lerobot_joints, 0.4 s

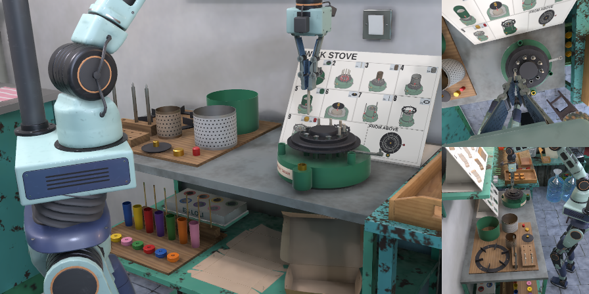R joints -21 36 -13 77 8 68 -32, 585 128 1095, -1 0 -100, 64 -77 -1, 5. Torso joints 427. Base. Camera -43 -1182 1408, 27 91 -31, 95 -30 -5
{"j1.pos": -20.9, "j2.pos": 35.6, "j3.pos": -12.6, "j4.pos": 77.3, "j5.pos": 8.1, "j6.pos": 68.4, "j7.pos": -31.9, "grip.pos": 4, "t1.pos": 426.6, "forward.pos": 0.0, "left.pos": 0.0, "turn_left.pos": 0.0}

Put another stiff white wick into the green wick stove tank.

{"j1.pos": -21.4, "j2.pos": 37.1, "j3.pos": -12.7, "j4.pos": 80.1, "j5.pos": 8.2, "j6.pos": 64.0, "j7.pos": -29.8, "grip.pos": 0, "t1.pos": 426.7, "forward.pos": -0.1, "left.pos": 0.0, "turn_left.pos": 0.0}
